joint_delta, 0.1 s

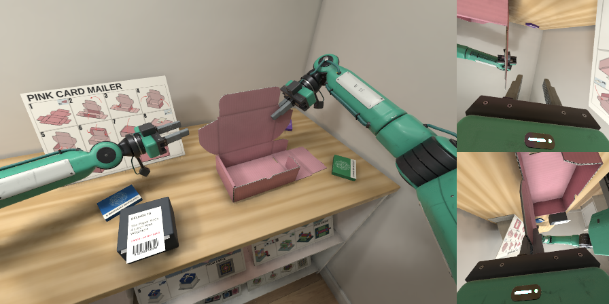R joints 85 25 -66 54 -53 98 -78, 704 -109 183, -34 73 -60, -90 -43 0, 3. L joints 67 68 -76 119 114 2 145, 621 187 171, 66 -75 0, 75 66 1, 45. Torso joints 548. Base. Camera 140 6 488, 76 5 -64, 7 -100 0

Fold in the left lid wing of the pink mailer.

R497500498501497497502497 L544481449492515519488500 B500500500
